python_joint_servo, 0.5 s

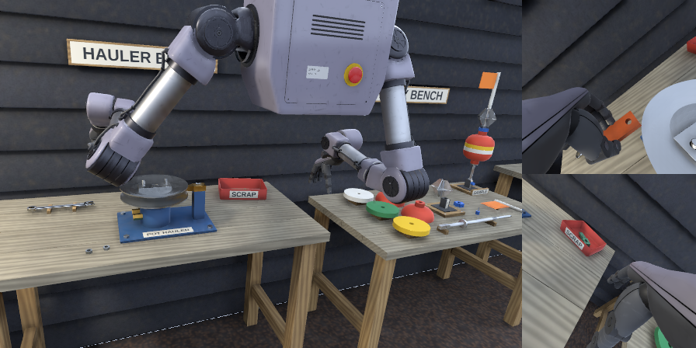R joints -27 6 129 3 -65 4, 330 -290 143, 0 0 -100, 100 0 0, 96, tips 15 -12 123, 26 105 124, 5 106 125, -16 106 122, -40 102 103. L joints 2 35 107 32 -69 9, 497 428 216, 0 0 -100, -100 4 0, 25, tips 15 -26 124, 22 -66 125, 5 -65 125, -12 -42 56, -28 -39 51. Torso joints 578. Base. Camera -738 432 580, 87 -39 -31, -38 -92 8
right.servo_j([-0.463, 0.109, 2.245, 0.052, -1.135, 0.074])
right.gripper.move(0.096)
right.move_thumb(0.015, -0.012, 0.123)
right.move_index(0.026, 0.105, 0.124)
right.move_middle(0.005, 0.106, 0.125)
right.move_ring(-0.016, 0.106, 0.122)
right.move_little(-0.040, 0.102, 0.103)
left.servo_j([0.037, 0.618, 1.876, 0.554, -1.210, 0.150])
left.gripper.move(0.025)
left.move_thumb(0.015, -0.026, 0.124)
left.move_index(0.022, -0.066, 0.125)
left.move_middle(0.005, -0.065, 0.125)
left.move_ring(-0.012, -0.042, 0.056)
left.move_little(-0.028, -0.039, 0.051)
torso.move(0.578)
base.move(0.000, 0.000, 0.000)

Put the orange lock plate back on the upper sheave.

right.servo_j([-0.462, 0.111, 2.244, 0.055, -1.134, 0.076])
left.servo_j([-0.040, 0.260, 2.119, 0.227, -1.412, 0.104])
left.gripper.move(0.010)
left.move_thumb(0.016, -0.044, 0.119)
left.move_index(0.021, -0.056, 0.123)
left.move_middle(0.005, -0.056, 0.122)
left.move_ring(-0.011, -0.041, 0.057)
left.move_little(-0.027, -0.039, 0.051)
